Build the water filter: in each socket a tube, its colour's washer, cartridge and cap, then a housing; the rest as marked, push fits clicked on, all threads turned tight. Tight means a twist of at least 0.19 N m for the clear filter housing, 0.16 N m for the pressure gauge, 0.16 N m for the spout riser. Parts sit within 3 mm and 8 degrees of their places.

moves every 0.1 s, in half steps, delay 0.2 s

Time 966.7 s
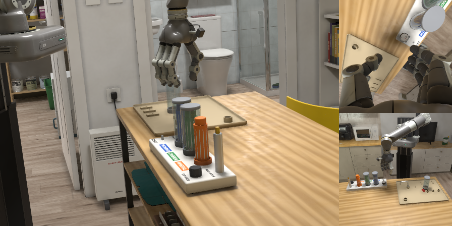C515 R505580683500600498427499432070t500452675i530545678m500545678r470545678e446475755

R490506620502470501500e438496555
R489504619502472501500e436500554
R489504622500472500500
R490506620500472500500
R491506619502474501500
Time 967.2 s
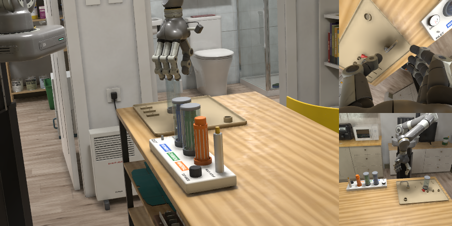C515 R502581717500600498449498414070t500452675i530545678m500545678r470545678e427474771

R490504620502476501500
R490504620502476501500e447510530
R489506619500478500500
R490506613500482500500
R491504602502486501500
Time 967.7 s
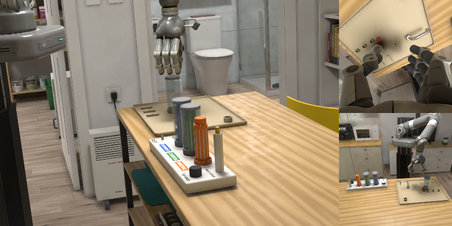C515 R499583751500600498470498405070t500452675i530545678m500545678r470545678e412476780

R494498578502490501500
R497494553
R498498525503498499500
R500506507
R501506498
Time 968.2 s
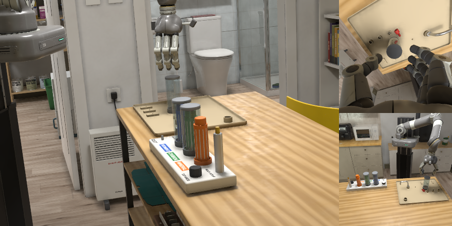C515 R497583770500600498478498402070t500452675i530545678m500545678r470545678e406478782

R501502498500500500500
hold
hold
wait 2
R498518499e500516507
R498536499
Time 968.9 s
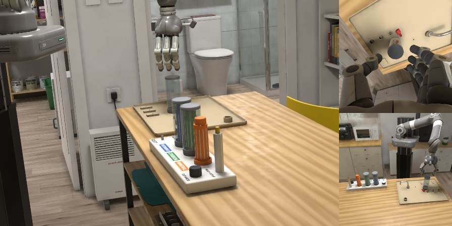C515 R497584769500600498478498402070t500452675i530545678m500545678r470545678e406478782

R498548499
R501546498
R499536497
R500524500
R498512499
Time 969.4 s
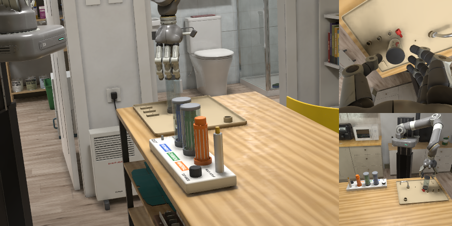C515 R497594769500600498478498402070t500452675i530545678m500545678r470545678e408485784

R500502500
hold
Rt500504500i500496500m500496500r500496500
Rt500512500i500488500m500488500r500488500
Rm500488500r500488500
Rt500512500i500488500m500488500r500488500
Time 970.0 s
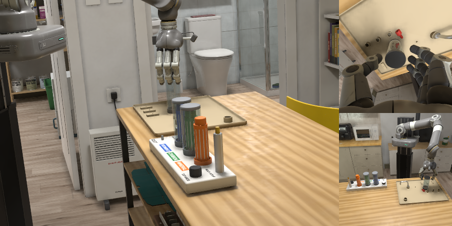C515 R497596769500600498478498402066t500454675i530543678m500543678r470544678e409486785

Rt500499500i500488500m500500499r500488500
Rt500501500i500501500m500498499r500501500
Rt500506499i500502500m500495499r500501500
Rt500512498i500501499m500492499r500500499
Rt500513497i500497499m500491499r500497499
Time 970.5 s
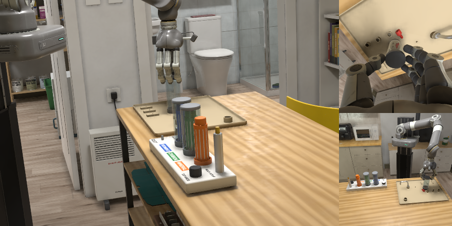C515 R497596769500600499478499402053t500460676i530530678m500537678r470530678e409486785

Rt500513497i500495499m500488498r500495499
Rm500486497
Rr500497499
Ri500498500m500485497
R498498499
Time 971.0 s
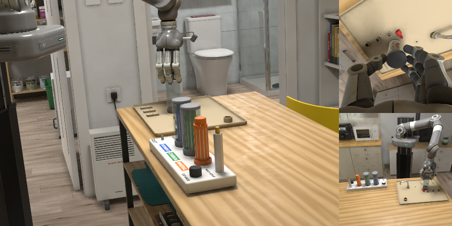C515 R497596769500600498478498402050t500465675i530527677m500538679r470526677e409486785

R498488499
R500470500500498500500
R501444498500492500500
R501422491500486500500e488450485
R501402477500478500500e489434476
R503392459500470500500e494420465
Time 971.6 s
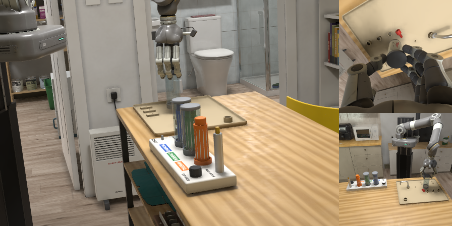C515 R497587769500600499482499402050t500465675i530526677m500538679r470526676e407478783

R506398437499464502500
R510412416499460502500
R512432398499458502500
R511450388499454502500
R511468381500452500500
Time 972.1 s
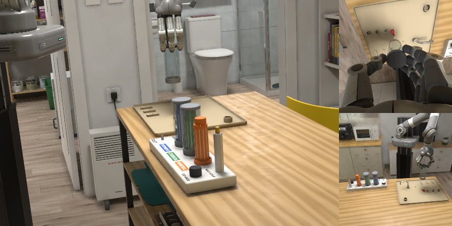C515 R499561753501600499514499401050t500465675i530526677m500538679r470526676e408455769

R512480379500450500500e538452431
R512486376499448502500e541462431
R512490376497446501500e542464425
R514492377498444499500e542466422
R512492376500444500500e542472422
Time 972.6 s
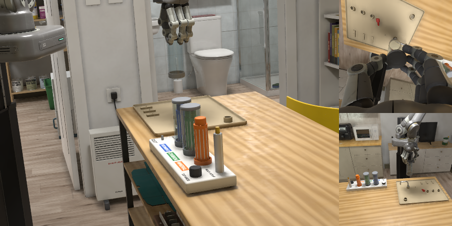C515 R502554719501600499559499419050t500465675i530526677m500538679r470526676e419442749

R512492376500444500500e540478421
R514490377498444499500
R512490376498444499500
R512490376500444500500
R512492376500446500500e538502424
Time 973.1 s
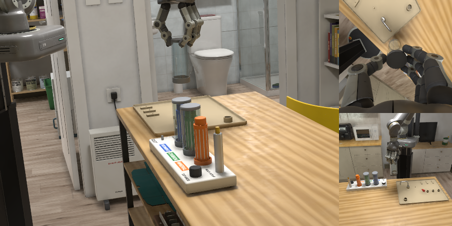C515 R506552685501600500592499461050t500465675i530526677m500538679r470526676e430436726

R514492377498448499500e536506428
R512492379498448499500e533510424
R511492378498450499500e532514423
R512492376500452500500e531520420
R512492376500456500500i500499500m500484497r500499500e531524420
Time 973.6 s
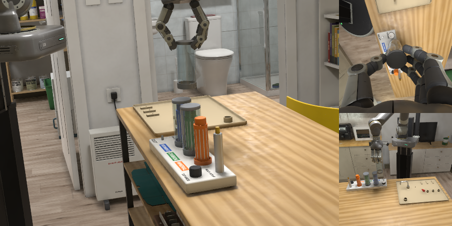C515 R509550651501600501599499512050t500465675i530526677m500538679r470526676e440438704

R512496376499460497500e529528419
R512498379499462497500e526534417
R511504385498466499500e525540418
R510510397498472499500e522542426
R508510426498482499500
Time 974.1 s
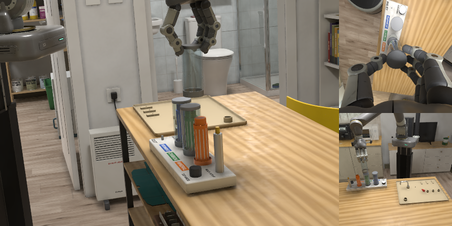C515 R513549617501600501587499550050t500465675i530525677m500538679r470526676e449447681

R502508456498490499500
R502506482498494499500
R502508497
R502510501
R499510502
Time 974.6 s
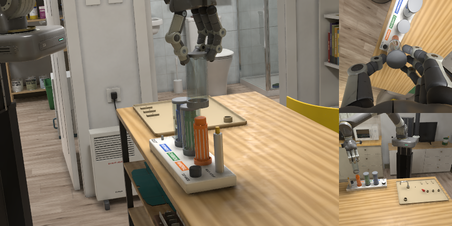C515 R514552602501600501579499561050t500465675i530525677m500538679r470526676e451453672

hold
hold
R500500500
hold
hold
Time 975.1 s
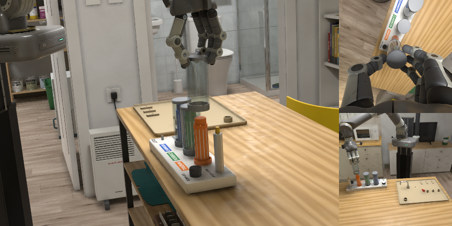C515 R514554602501600501579499561050t500465675i530525677m500538679r470526676e451453672

hold
R498512499501500498500
R498524499504500498500
R498528499504500498500t500511498i500499499m500483496r500499500
R501524498
R500528500
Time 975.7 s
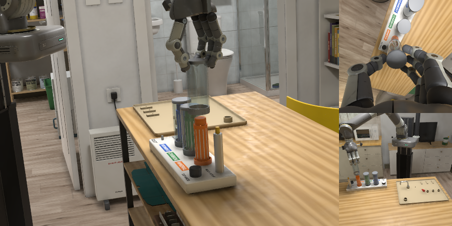C515 R514558602502600503579497561050t500465675i530525677m500538679r470526676e452454670

R499536502
R499556502
R500572500e520532494
R501576498e522534493
R500570500e517530492
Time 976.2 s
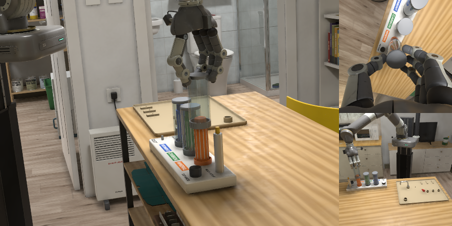C515 R514570602502600503579497561049t500465676i530525676m500538679r470525677e455460669

R498556499e513524492
R500542500e509520494
R500530500e507514497
R499522502
R500510500
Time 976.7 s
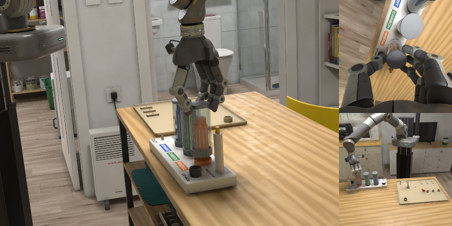C515 R514586602502600503579497561049t500465676i530525676m500538679r470525677e459467666

hold
R499502502
hold
R499502502500502500500
R499502502500516500500
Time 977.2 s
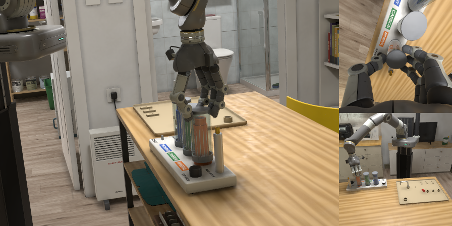C515 R514588602502600503579496561049t500465676i530525676m500538679r470525677e459468666

R499504502500534500500
R499504504500558500500
R498504506500578500500
R500504507500596500500e521518540
R500504507500606500500
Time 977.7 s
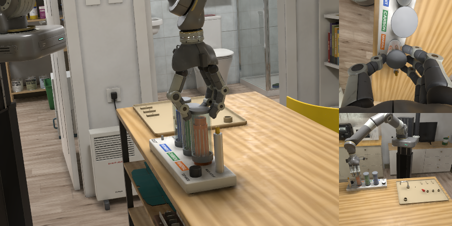C515 R514588602504600501597496524049t500465676i530525676m500538679r470525677e461468670

R502504508500610500500
R502504508501610498500e525532543
R504504508501610498500
R504504508500610500500
R507504507500606500500e522544536
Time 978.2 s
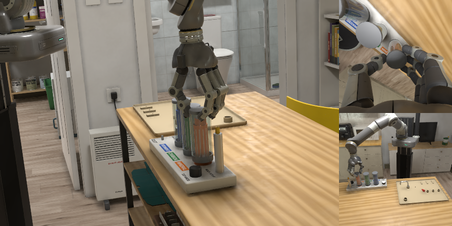C515 R514588603503600498570496429049t500465676i530525676m500538679r470525677e467476682

R508504505501604498500e521550533
R508504505501606498500
R508504503500606500500
R508504503500604500500
R509504501501604498500e512550510
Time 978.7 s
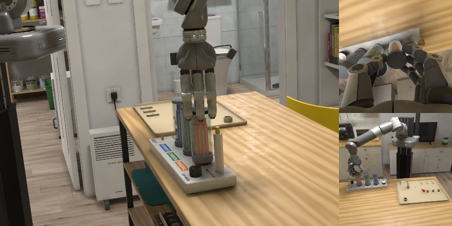C515 R515588603500600496477496403049t500466676i530525676m500538679r470525677e472488690

R507504500501598498500e511550505
R507504500500590500500t500509498m500484497r500498500
R507504500500574500500t500504499m500493499r500499500
R507504500500552500500t500499500i500501500m500501500r500501500
R504504501501530498500t500498500i500502500m500501500r500502500
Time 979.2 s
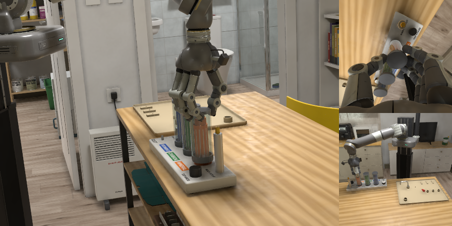C515 R516588603497600497411496454050t500466676i530525676m500539679r470526677e474499691

R503504502501512498500t500496500i500503500m500502500r500503500
R503502502t500495500i500504500m500502500r500503500
Rt500492500i500512501m500507499r500513500
Rt500493500i500513501r500515500
Ri500510501r500510500
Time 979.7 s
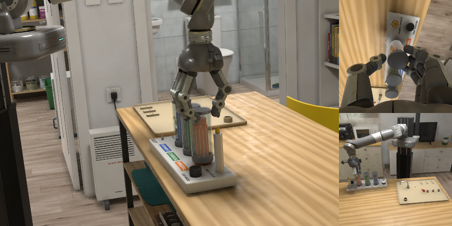C515 R516589603497600498406496467061t500461676i530531677m500545679r470532677e474500691

Ri500505501m500498500r500504501
R498496499500488500500m500495500r500500501
R496490499501472498500m500494500
R494486501501450498500i500501500e496474502
R494484501501428498500e495466497
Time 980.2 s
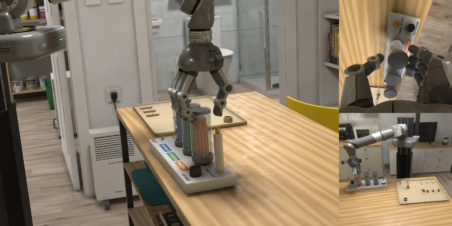C515 R516588603498600498410497457065t500456675i530541678m500544678r470542678e474498691

R497488501501412498500e491456492
R494494498502402501500e488454485
R497498498502396501500
R498498499500394500500
R500498500500394500500e486462481
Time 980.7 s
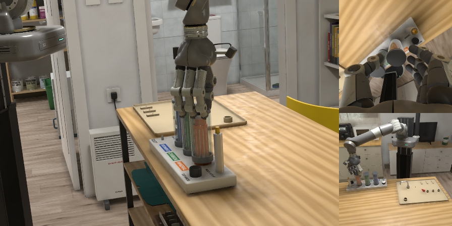C515 R515585603500600498473498404063t500456675i530542678m500543678r470542678e471486688

R500496500500392500500
R500498500500392500500
R498496499500392500500e483466475
R498496499500392500500
R500498500500392500500
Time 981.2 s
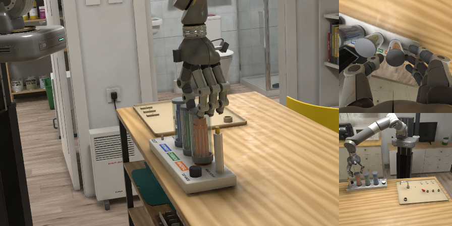C515 R515585603501600499569498428063t500456675i530542678m500543678r470542678e467476681

R498498499500394500500
R498498499500394500500e480476468
R500500500500398500500
R500506500500406500500t500501500i500499500m500499500r500499500
R500510500500426500500t500509500i500491500m500491500r500491500
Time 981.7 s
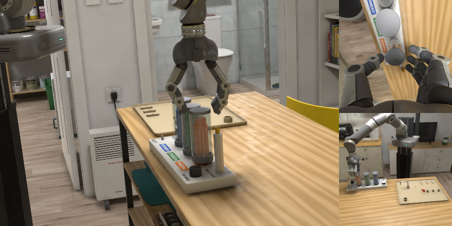C515 R515584603502600501598498521063t500456675i530542678m500543678r470542678e461468672

R501512498500448500500t500512500i500488500m500488500r500488500
R500508500500470500500t500512500i500488500m500488500r500488500
R502504501t500498500i500488500m500501500r500488500
R502504501500510500500t500503499i500501500m500497499r500501500
R502506501500526500500t500509498i500501499m500494498r500501499e512510515
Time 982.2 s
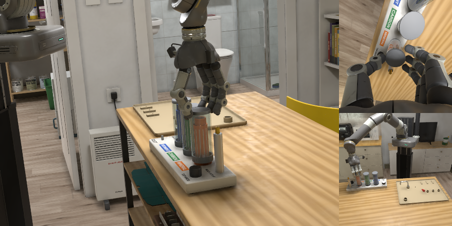C515 R514586602501600501579498561052t500461676i530529678m500537679r470528678e459467667

R499504502500550500500t500516496i500500498m500491498r500499498
R498502503500572500500m500491498
R499502504500590500500t500515496i500496499m500488498r500496499
R502502504500604500500t500514497
R504502505500610500500e524530537
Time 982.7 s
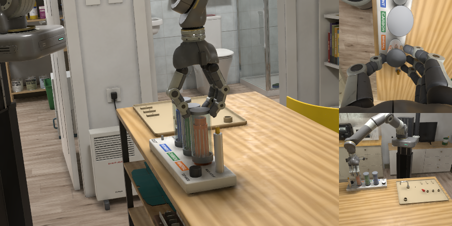C515 R514587602502600500599498512051t500464675i530527676m500538678r470526676e462469672

R504502505500610500500
R504502505500610500500m500486498e524536537
R505502503501610498500
R505502503500610500500
R506502502500610500500e519542529
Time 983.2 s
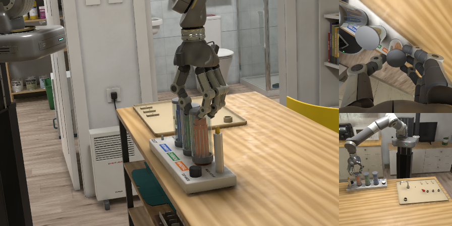C515 R514587603501600499561498421051t500465675i530526676m500538678r470525676e468477682

R506502502500610500500
R504502501500610500500e516546523
R504502501501610498500
R504502498501610498500m500484497
R504502498500606500500e511546512
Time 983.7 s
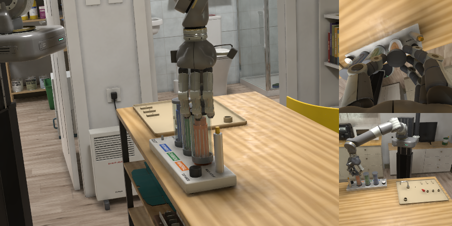C515 R515587603500600498463498407050t500465675i530526676m500539679r470525676e472488689

R503502499500596500500t500512497m500485497
R503502499501576498500t500506499m500493499
R501502498501554498500t500499500i500501500m500500501
R500502500500532500500t500498500i500502500m500501500r500502500
R500502500500514500500t500497500i500503500m500503500r500503500
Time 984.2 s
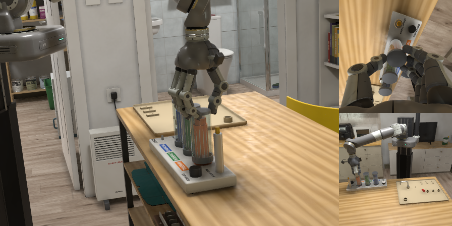C515 R515587603499600499408498461052t500465676i530526676m500540679r470525676e474497691

Rt500496500i500504500m500504500r500505500
Rt500492500i500512501m500507500r500513501
Rt500494500i500512501m500504499r500513501
Ri500510501m500499499r500510501
Rm500496500r500505501
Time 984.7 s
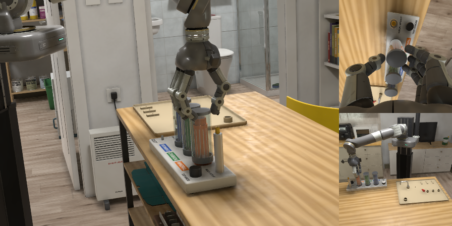C515 R515587603499600499406498467065t500458675i530537677m500546679r470536677e474498691

R500496500500490500500m500497500e501504503
R500490500500474500500m500498500
R499488502500452500500r500501500
R497486501500430500500
R497490498500410500500
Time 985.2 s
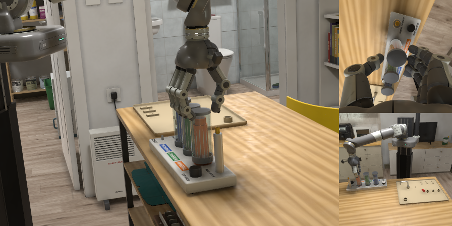C515 R515586603499600499414498448063t500457675i530541678m500543678r470541678e474496691

R498496499500398500500e490460486
R498498499500394500500
R500498500500392500500
R500498500500392500500e485460478
R498498499500394500500
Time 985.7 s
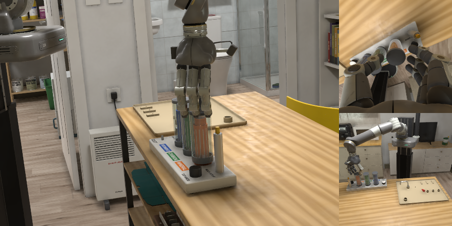C515 R515585603500600499493499400063t500456675i530541678m500542678r470542678e470483686

R500500500500394500500
R498500499500392500500e483466472
R498500499500392500500
R500498500500392500500
R500498500500392500500e482476469
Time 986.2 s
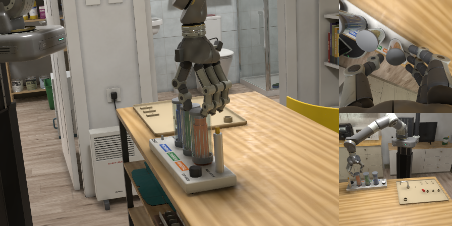C515 R515585603502600500583498444063t500456675i530541678m500542678r470542678e466473679

R498498499500392500500
R500504500500398500500
R501508498500408500500t500500501m500499500r500499500
R501512498500426500500t500509500i500491500m500491500r500491500
R500512500500448500500t500512500i500489500m500488500r500488500
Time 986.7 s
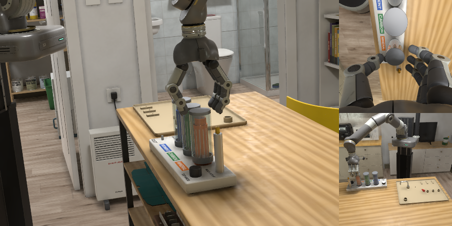C515 R515585603501600501592498538063t500456676i530541678m500542678r470542678e460468669

R500508500500470500500t500512500i500489501m500488500r500488500
R500504500t500499500i500489501m500499500r500488500
R502504501500510500500t500503499i500501500m500496499r500501500e506506509
R501504503500528500500t500509498i500501499m500493498r500501499e510508514
R499504502500550500500t500516496i500500498m500490498r500499498
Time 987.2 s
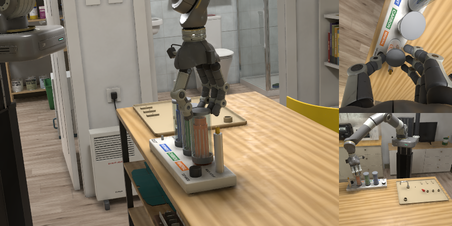C515 R515587602501600501581498559052t500461676i530528679m500537679r470527678e459468667

R499504502500572500500i500497498
R501502503500590500500t500516496i500496499m500488498r500496499
R502502504500602500500t500514497m500486498e522524539
R502502504500608500500m500486497
R502502504500610500500
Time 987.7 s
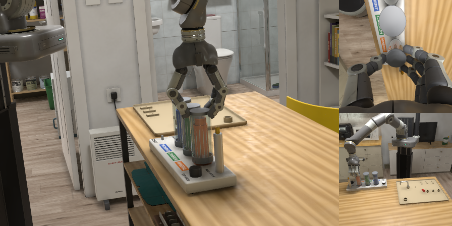C515 R514587602502600500600498492050t500465675i530526676m500538679r470525676e463471674

R503502502500610500500
R503502502500610500500e524540537
R505502503500612500500
R504502501500610500500
R504502501500610500500
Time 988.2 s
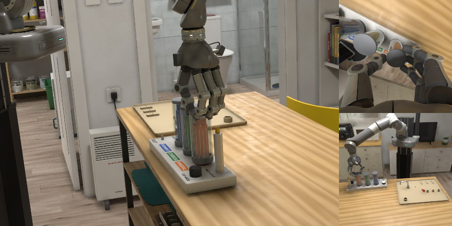C515 R514587603501600499543498410050t500465676i530526676m500538679r470525676e469480683

R504502501500610500500e517546525
R503502499500610500500
R504502498500610500500i500499500m500484497r500499500
R504502498500604500500e510544511
R501502498501594498500
